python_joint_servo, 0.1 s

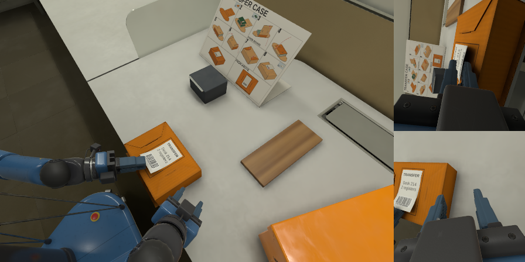R joints 15 2 131 33 -102 -13, 498 -202 856, 53 41 -74, 34 -90 -26, 49. L joints -47 -20 127 -42 -43 -43, 438 -20 833, 91 -31 -27, -29 -1 -96, 12. Torso joints 527. Base. Camera 456 -336 1416, 27 46 -85, 83 -55 -3
right.servo_j([0.256, 0.043, 2.286, 0.579, -1.782, -0.236])
right.gripper.move(0.049)
left.servo_j([-0.821, -0.346, 2.214, -0.726, -0.751, -0.747])
left.gripper.move(0.012)
torso.move(0.527)
base.move(0.000, 0.000, 0.000)

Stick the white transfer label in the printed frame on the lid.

right.servo_j([0.256, 0.043, 2.285, 0.579, -1.782, -0.236])
left.servo_j([-0.871, -0.375, 2.239, -0.778, -0.781, -0.694])
